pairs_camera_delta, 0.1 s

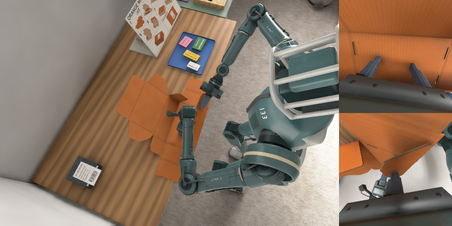R 172 -35 1224, -47 86 20, 84 37 40, 0. L 78 73 1226, -3 36 93, 48 -81 32, 80. Base. Camera 1171, -6 -40 -91

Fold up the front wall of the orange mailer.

R: position x=+1 y=+1 z=+0 rotation rx=-0.5 ry=+0.1 rz=+0.5 grip=+1 | L: position x=+2 y=+3 z=+6 rotation rx=-0.1 ry=+0.5 rz=-0.2 grip=+1 | base forward=+0 left=+0 turn_left=+0.0
